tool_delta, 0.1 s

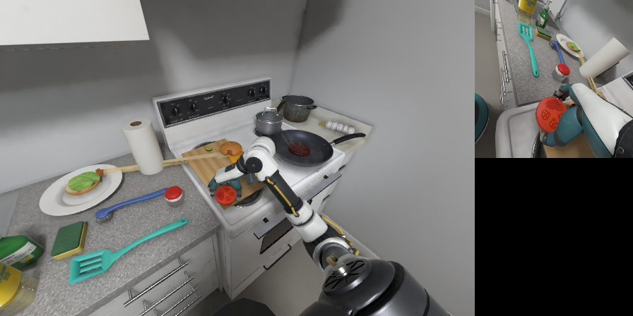R -34 491 397, -2 100 -7, -99 -1 15, 69, tips 15 3 124, 24 88 125, 6 86 126, -10 41 64, -21 39 58. Base. Head -33 37. Camera 552, 1 62 78, 100 -2 0

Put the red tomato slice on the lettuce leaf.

R500500491500500500485t500503500i500498500m500499500r500500501l500500501 B500500500
